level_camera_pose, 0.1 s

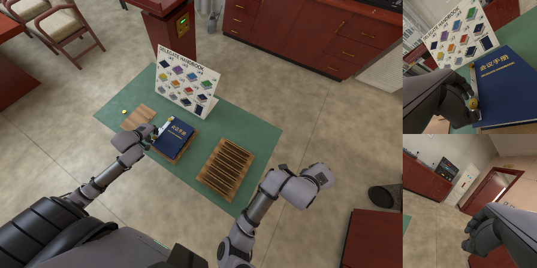R 440 584 82, 37 91 17, 83 -41 37, 15, tips 15 31 125, 22 61 125, 5 62 125, -12 62 121, -31 63 110. L -266 720 283, 1 100 0, -28 0 -96, 32, tips 15 -23 124, 23 -70 125, 5 -70 125, -11 -40 63, -27 -38 56. Base. Camera 807, 0 92 39, 100 0 0
R610646270537591517583459537015t500500500i500500500m500500500r500500500l500500500 L434680321501600500472500404032t500500500i500500500m500500500r500500500l500500500 B500500500

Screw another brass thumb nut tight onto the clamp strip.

Rm500501500r500499500 L434680321500600500510500400030t500498500i500501500m500500501r500500503l500500503
